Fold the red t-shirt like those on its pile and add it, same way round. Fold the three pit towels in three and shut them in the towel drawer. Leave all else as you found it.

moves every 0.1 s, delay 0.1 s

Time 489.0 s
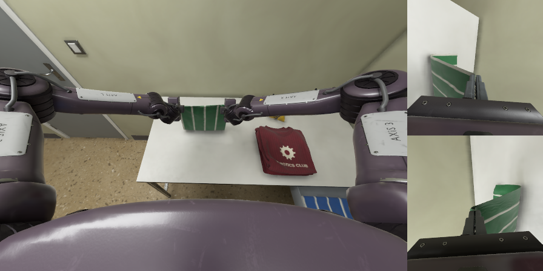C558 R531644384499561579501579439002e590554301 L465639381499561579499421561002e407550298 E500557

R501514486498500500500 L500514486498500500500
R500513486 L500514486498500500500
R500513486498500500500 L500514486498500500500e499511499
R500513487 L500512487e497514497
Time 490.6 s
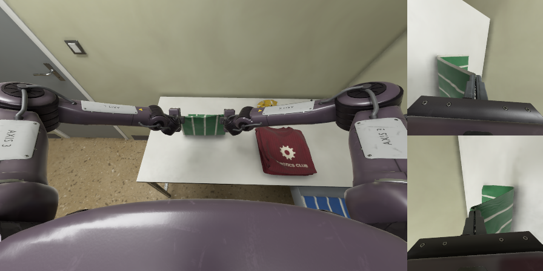C558 R531653376499564577501577436002e590558301 L465649373499564577499423564002e405556297 E500557

hold
hold
hold
hold
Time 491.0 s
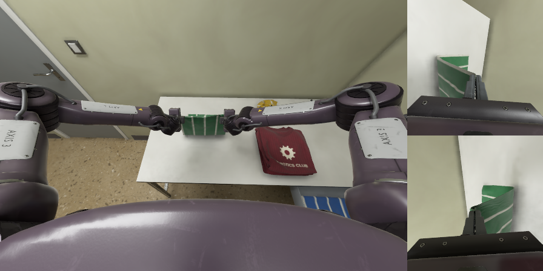C558 R531653376499564577501577436002e590557301 L465649373499564577499423564002e405556297 E500557

hold
R500506492 L500506492
R500512485499500500500 L500512485499500500500
R500515482498500500500 L500514482498500500500
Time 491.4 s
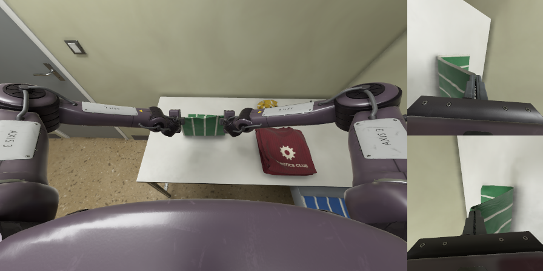C558 R531656373499565576501576435002e591559301 L465651370499565576499424565002e405557297 E500557

R500514483e503515496 L500514483
R500514483499500500500 L500515483499500500500
R501515483498500500500 L500515483498500500500
R501514484 L500515482e496513496
